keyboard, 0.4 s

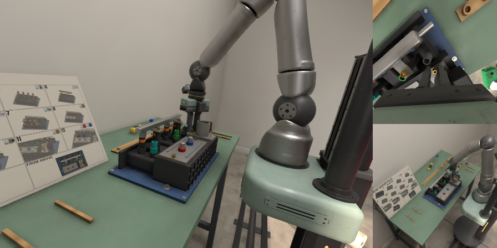R 47 203 706, 0 100 0, 81 0 59, 19. Base. Camera 311, 3 26 97, 99 -12 0

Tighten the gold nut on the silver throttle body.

> q5 z5
